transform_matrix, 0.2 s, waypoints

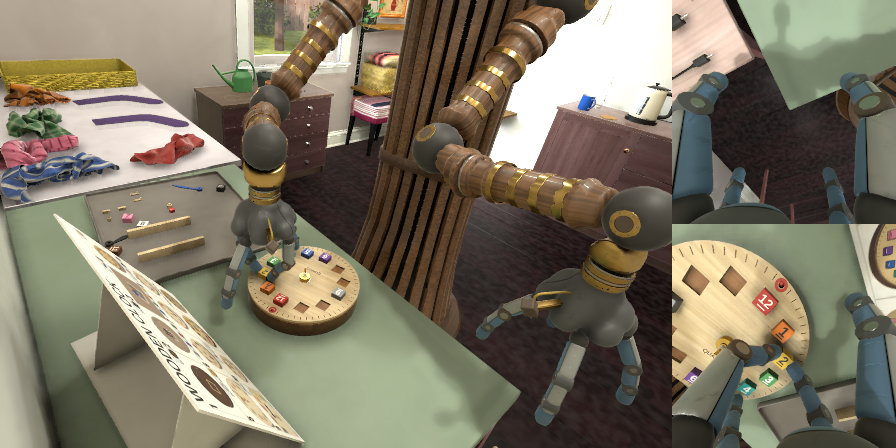R 688 -116 60, 0 0 -100, 1 -100 0, 18, tips 0 -19 178, 116 0 177, 0 19 179, -116 0 177. L 629 439 106, 0 0 -100, 0 -100 0, 195, tips 0 110 179, 110 0 179, 0 -110 179, -110 0 179. Base. Camera 1187 285 603, -76 -37 -54, -50 86 10
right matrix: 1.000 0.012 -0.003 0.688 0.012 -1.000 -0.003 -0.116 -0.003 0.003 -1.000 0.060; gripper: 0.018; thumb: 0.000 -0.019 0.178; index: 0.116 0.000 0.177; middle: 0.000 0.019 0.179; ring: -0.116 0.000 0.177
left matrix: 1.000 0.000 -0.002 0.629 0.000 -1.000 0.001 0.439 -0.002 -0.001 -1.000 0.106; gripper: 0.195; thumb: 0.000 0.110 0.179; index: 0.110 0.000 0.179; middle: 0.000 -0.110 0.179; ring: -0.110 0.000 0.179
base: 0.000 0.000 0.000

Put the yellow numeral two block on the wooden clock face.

right matrix: 1.000 0.012 -0.002 0.687 0.012 -1.000 -0.003 -0.116 -0.002 0.003 -1.000 0.060; gripper: 0.003; thumb: 0.000 -0.011 0.175; middle: -0.001 0.007 0.173
